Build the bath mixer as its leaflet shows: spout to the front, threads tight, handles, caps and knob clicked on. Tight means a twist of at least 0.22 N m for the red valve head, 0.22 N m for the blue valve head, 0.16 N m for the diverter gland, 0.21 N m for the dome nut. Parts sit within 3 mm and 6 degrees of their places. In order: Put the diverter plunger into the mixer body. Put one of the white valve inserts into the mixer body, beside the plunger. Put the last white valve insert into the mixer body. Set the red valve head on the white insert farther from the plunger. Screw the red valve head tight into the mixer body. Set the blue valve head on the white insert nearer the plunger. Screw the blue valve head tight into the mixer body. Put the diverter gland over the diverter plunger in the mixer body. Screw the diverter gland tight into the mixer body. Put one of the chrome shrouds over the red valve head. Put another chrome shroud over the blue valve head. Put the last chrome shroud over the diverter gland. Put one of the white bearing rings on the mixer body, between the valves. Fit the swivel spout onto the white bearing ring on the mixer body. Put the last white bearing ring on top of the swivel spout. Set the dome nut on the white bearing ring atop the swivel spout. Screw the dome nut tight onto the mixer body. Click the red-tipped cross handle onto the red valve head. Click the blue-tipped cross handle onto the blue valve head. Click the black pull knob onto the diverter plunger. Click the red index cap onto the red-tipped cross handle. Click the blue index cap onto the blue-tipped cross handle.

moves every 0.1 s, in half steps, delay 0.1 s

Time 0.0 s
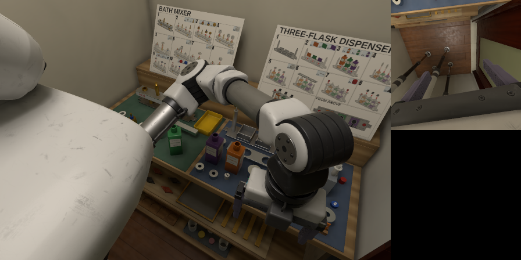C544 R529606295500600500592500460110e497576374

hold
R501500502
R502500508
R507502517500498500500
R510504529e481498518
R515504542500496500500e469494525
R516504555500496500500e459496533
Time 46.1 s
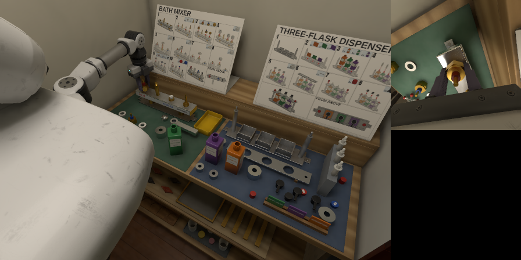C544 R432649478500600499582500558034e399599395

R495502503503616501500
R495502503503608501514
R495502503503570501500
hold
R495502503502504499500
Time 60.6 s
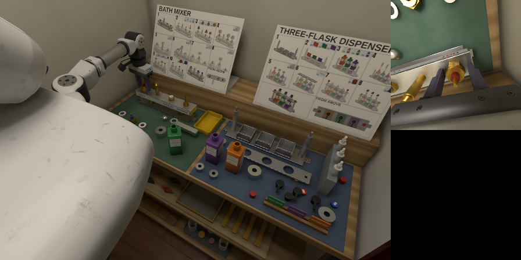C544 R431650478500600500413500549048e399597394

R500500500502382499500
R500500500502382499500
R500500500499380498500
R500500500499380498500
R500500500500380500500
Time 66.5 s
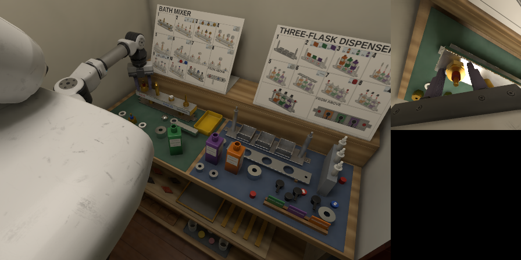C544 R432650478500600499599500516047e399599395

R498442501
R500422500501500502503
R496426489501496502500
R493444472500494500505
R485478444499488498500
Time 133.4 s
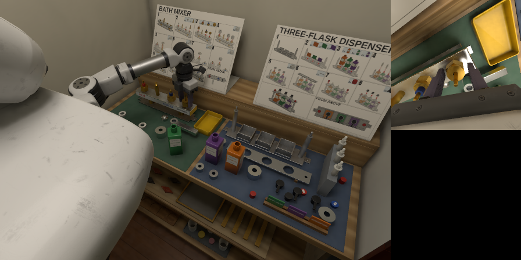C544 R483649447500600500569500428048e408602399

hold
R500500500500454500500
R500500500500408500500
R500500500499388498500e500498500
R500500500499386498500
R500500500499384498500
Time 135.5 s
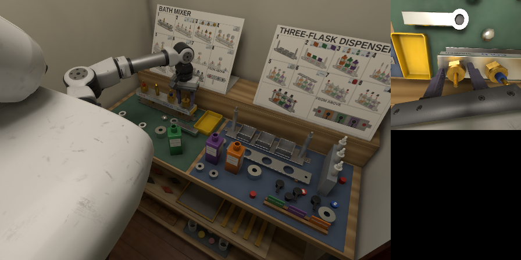C544 R483649447500600500400500507048e408592397

R500500500500432500500
R500500500500474500500
hold
R500500500
hold
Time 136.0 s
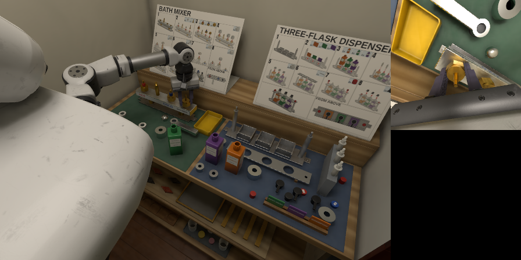C544 R483649447500600500403500476034e408590397

hold
hold
R500500500500544500500
R500500500500588500500
R500500500500608500500
R500500500500610500500
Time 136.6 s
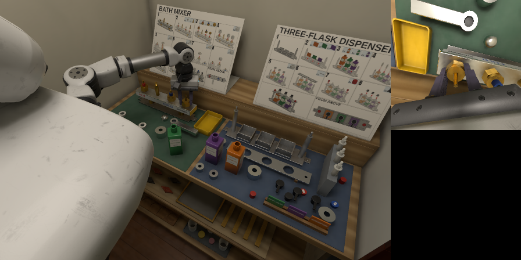C544 R483649447500600500401500517034e408592397

R500500500500610500500
R500500500500610500500
R500500500500610500500
R500500500500610500500
R500500500500608500500
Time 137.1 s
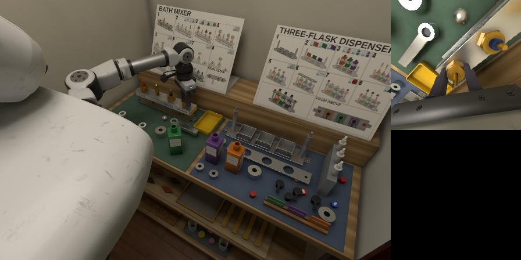C544 R483649447500600500471500596034e408596398

R500500500502608499500
R500500500502610499500
R500500500502610499500
R500500500502610499500
R500500500502610499500
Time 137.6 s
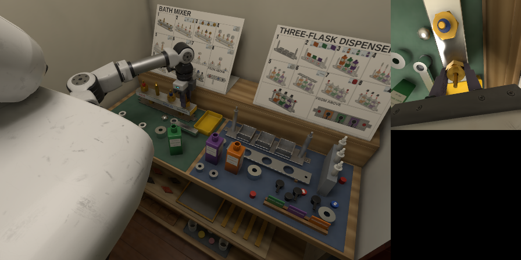C544 R483650447500600499564501577034e408599398

R502500499502610499500
R502500499502606499500
R500500500502592499500
R499500498502574499500
R499500498502554499500
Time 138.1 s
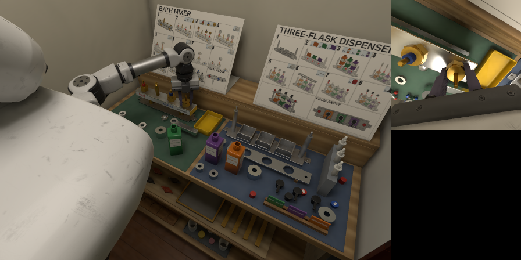C544 R483650447499600500600501506034e408600399

R502500499502538499500
R502500499502524499500
R502500499502514499500
R499500498502508499500
hold
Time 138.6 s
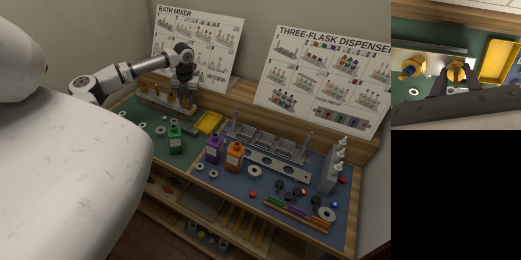C544 R483650447500600500598500483034e408601399

hold
R502500499500506500513
hold
hold
hold
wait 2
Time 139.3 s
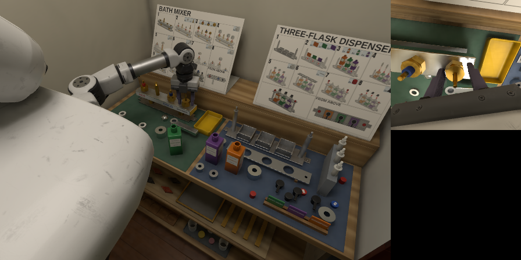C544 R483650447500600500598500481047e408601399

R498496501
R498482501
R499462498500500500508
R496434493
R486416485500496500515
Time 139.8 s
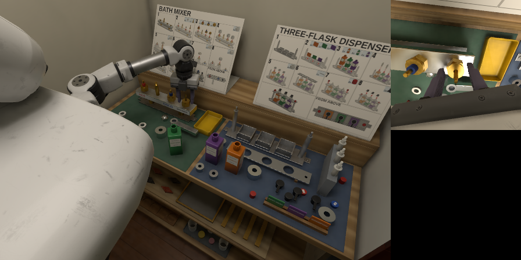C544 R483644447500600500598500480047e408597398

R466428466500492500500e463446473
R447460445500488500509e438456462
R430508425498486501500e412486452
R421548412497484499500
R421576412497484499500
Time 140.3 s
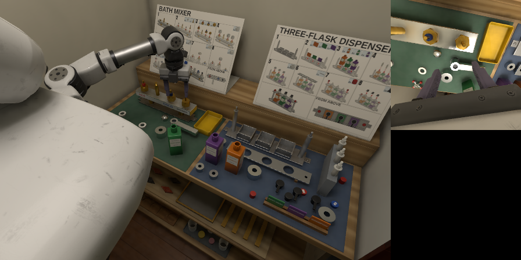C544 R473633436500600501599500487066e396589391

R428580421497484499500
R447564441498488501500
R467542464
R485520483498498501500
hold
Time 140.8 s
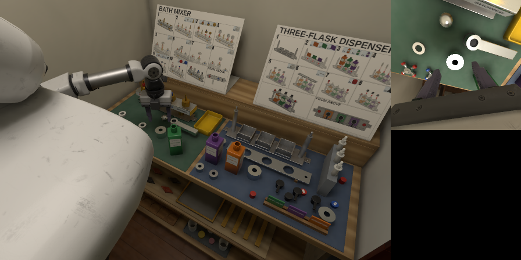C544 R457649418500600501600500499066e377597379

R499502498
hold
R500502500
R501508502
R500520500
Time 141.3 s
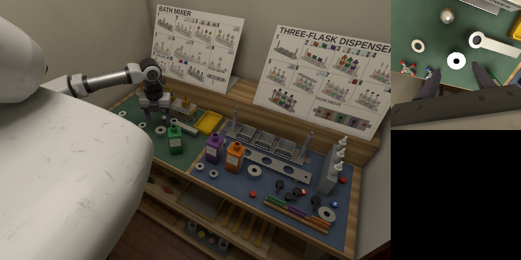C544 R457650418500600500600500499066e376597378

R502538499
R502554499502500499500
R502558499
R500552500
R500536500
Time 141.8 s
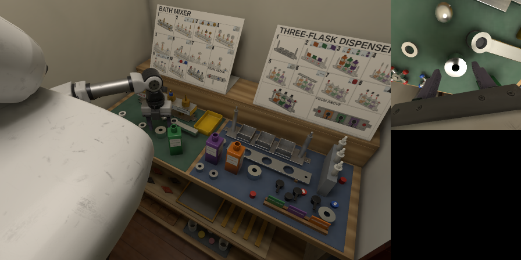C544 R457662418500600500600500499066e376604379

R500522500
hold
R498502501
hold
R500500500
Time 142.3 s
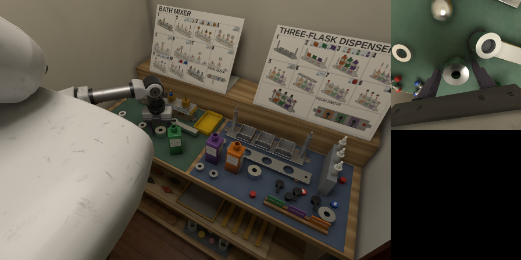C544 R457666418500600500600500499066e375605379

R500500500500500500471
hold
R500500500
hold
hold
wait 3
